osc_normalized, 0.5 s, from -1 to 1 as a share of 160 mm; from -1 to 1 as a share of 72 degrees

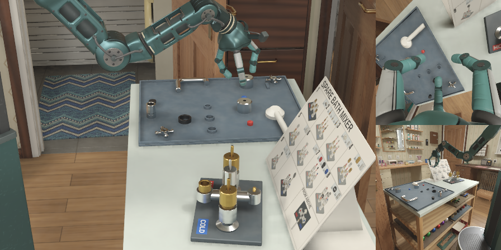R 552 -311 238, 19 -12 -97, -94 25 -21, 62, tips 0 -39 153, 34 20 152, -34 20 153. Base. Camera -717 -1300 956, 64 60 -48, 68 -73 -1

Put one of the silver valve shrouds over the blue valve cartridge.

[0.614, 0.422, 0.109, 0.015, 0.004, 0.059, 0.16, 0.000, 0.000, 0.000, 0.000, 0.000, 0.000, 0.000, 0.000, 0.000, 0.000, 0.000, 0.000]
